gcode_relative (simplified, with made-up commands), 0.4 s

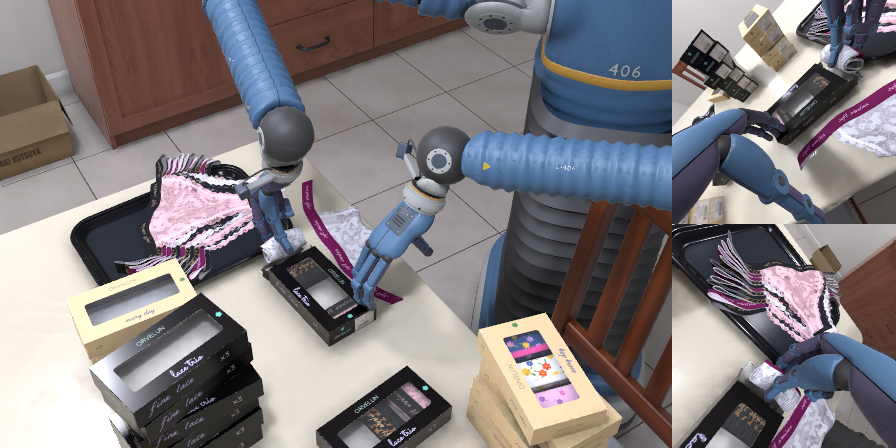R 560 -550 48, 24 28 -93, -59 -72 -37, 16, tips 15 27 144, 24 58 142, 7 58 142, -9 33 64. L 599 -345 60, -13 7 -99, -76 64 14, 116, tips 15 27 139, 23 -111 142, 6 -111 142, -10 -112 137. Camera 1513 -199 1016, -71 -19 -68, -24 97 -2

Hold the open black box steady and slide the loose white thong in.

T1 G91 G1 X-0.2 Y0.7 Z-4.0 A0.0 B-0.1 C-0.2 S2.0
T2 G91 G1 X0.0 Y0.1 Z0.0
T2 M100 (middle) 1.0 0.4 0.3
